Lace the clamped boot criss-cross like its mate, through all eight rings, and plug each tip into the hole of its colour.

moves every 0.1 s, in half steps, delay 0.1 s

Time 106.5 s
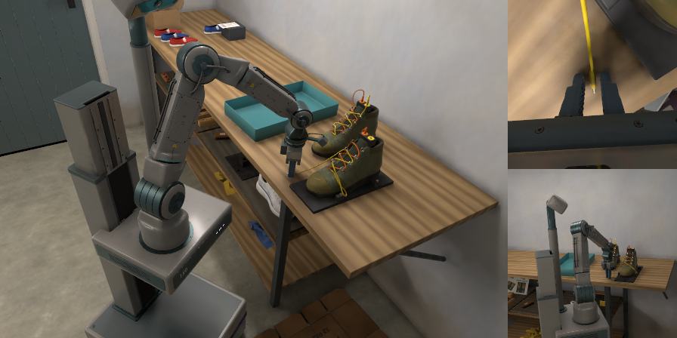C539 R541705503499600500486499401018e469599486

hold
R504502501500498500500
R502502500501500498482
hold
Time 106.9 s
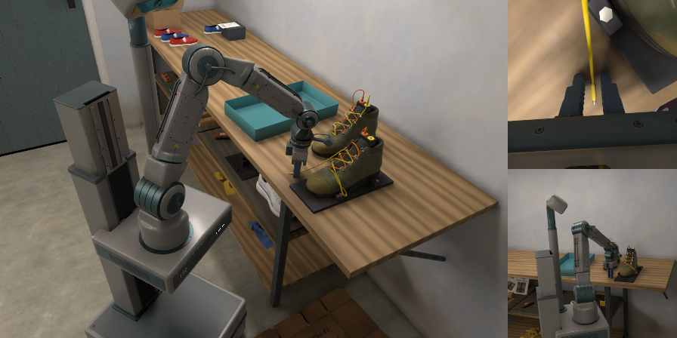C539 R544705503499600499488499401018e471601487

hold
hold
hold
hold
R500486502500492500500
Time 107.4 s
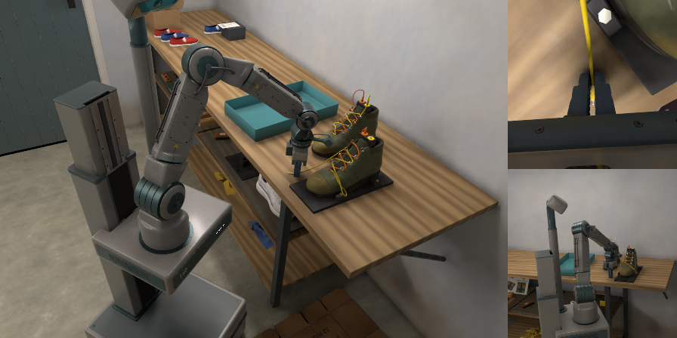C539 R544705503500600500488500401006e471600487

R502466501500482500500
R508436500501468498500
R517416504500454494500
R535404510501438487500
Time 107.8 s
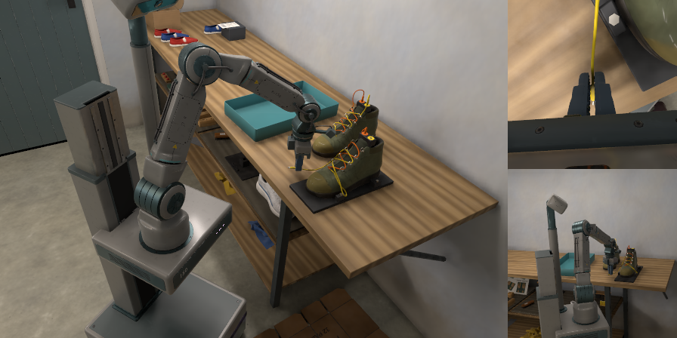C539 R546696503501600500504500400005e469599484

R551400514503428481500
R562400515505424478500
R564400515504422476500
R563408513502422475500e509498485
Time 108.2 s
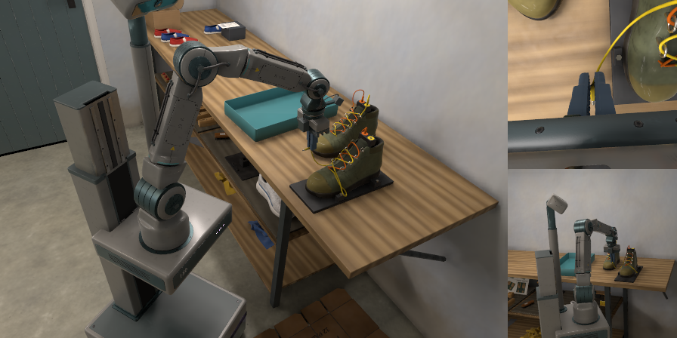C539 R556676506512599506552498415005e468596477

R558418510503422472500e506498484
R549442504502424468500
R538464495503426464500
R528484487504430458500
